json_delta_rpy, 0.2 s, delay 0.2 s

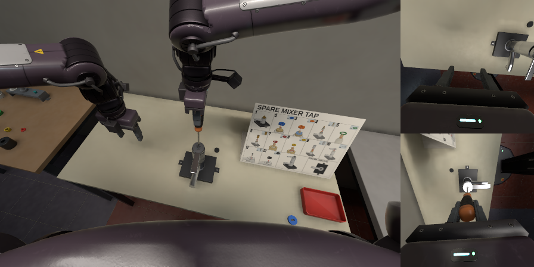R 440 8 372, 0 0 -100, -99 13 0, 29. L 441 247 273, 0 0 -100, -21 -98 0, 62. Base. Head 0 55. Camera 129 2 735, 57 0 -82, 0 -100 0

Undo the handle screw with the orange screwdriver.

{"right": {"position": {"x": -0.6, "y": 0.5, "z": -7.1}, "rotation": {"roll": 0.0, "pitch": 0.0, "yaw": -4.5}, "grip": 0.00}}
